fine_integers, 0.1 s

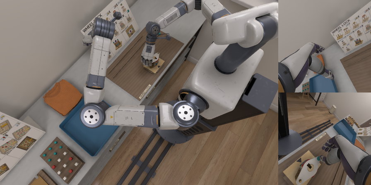R 406 -66 972, -4 -2 -100, -33 95 0, 23, tips 15 28 124, 21 66 126, 4 66 125, -12 66 122, -27 68 109. L 586 144 1243, 0 0 -100, -100 0 0, 96, tips 15 12 123, 21 -106 124, 4 -106 125, -13 -107 122, -28 -104 102. Base. Camera 126 401 1880, 22 -25 -94, -81 -59 -3
40573,-6632,97173,5118,-30549,133,2273,1520,2794,12429,2100,6561,12569,416,6572,12532,-1248,6634,12161,-2722,6803,10923,58601,14448,124263,22222,-22203,-2,9600,1509,1198,12309,2108,-10567,12423,399,-10621,12529,-1252,-10688,12155,-2813,-10440,10220,0,0,0

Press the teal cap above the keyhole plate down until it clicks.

40574,-6632,96673,5126,-30551,131,2296,1503,2736,12438,2097,6583,12569,418,6525,12540,-1245,6560,12173,-2715,6740,10921,58618,14457,124249,22222,-22202,-3,9600,1509,1198,12309,2108,-10567,12423,399,-10622,12529,-1252,-10688,12155,-2813,-10440,10220,0,-5,0
